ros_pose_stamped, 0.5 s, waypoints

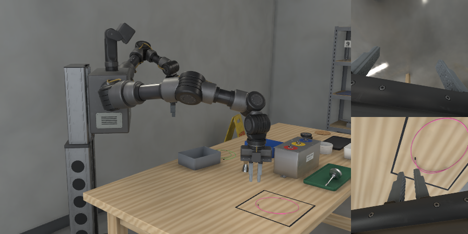R 609 -549 109, 1 0 -100, 97 -25 1, 18. L 384 465 152, 0 0 -100, 0 100 0, 110. Base. Camera 197 -1836 631, 9 97 -21, 100 -9 0
right_pose: {position: {x: 0.6093, y: -0.5494, z: 0.1086}, orientation: {x: 0.789, y: 0.614, z: 0.001, w: 0.002}}
right_gripper: {position: 0.0177}
left_pose: {position: {x: 0.3844, y: 0.4651, z: 0.1523}, orientation: {x: 0.000, y: -1.000, z: 0.000, w: 0.000}}
left_gripper: {position: 0.1100}
base: {forward: 0.0000, left: 0.0000, turn_left: 0.000}

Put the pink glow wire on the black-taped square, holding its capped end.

right_pose: {position: {x: 0.5863, y: -0.5373, z: 0.1646}, orientation: {x: 0.789, y: 0.614, z: 0.000, w: 0.004}}
right_gripper: {position: 0.0599}
left_pose: {position: {x: 0.3836, y: 0.4651, z: 0.1521}, orientation: {x: 0.000, y: -1.000, z: 0.000, w: 0.000}}
base: {forward: -0.0003, left: 0.0000, turn_left: 0.000}
